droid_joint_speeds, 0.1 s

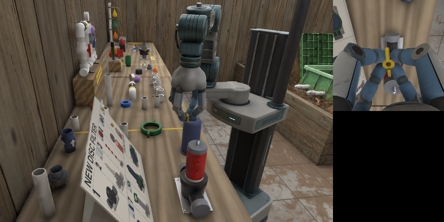R joints 28 -66 25 75 0 81 -70, 545 183 236, -1 0 -100, -30 95 0, 15, tips 0 -17 157, 17 0 157, 0 17 157, -17 0 157. Torso joints 574. Base. Camera 989 677 558, -54 -73 -43, -81 58 4

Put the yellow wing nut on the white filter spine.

[-0.74, 0.64, 0.56, -0.97, -0.32, 0.41, 0.19, 1.00, 0.000, 0.000, 0.000, 0.000, 0.000, 0.000, 0.000, 0.000, 0.000, 0.000, 0.000, 0.000, -0.003, 0.000, 0.000, 0.00]
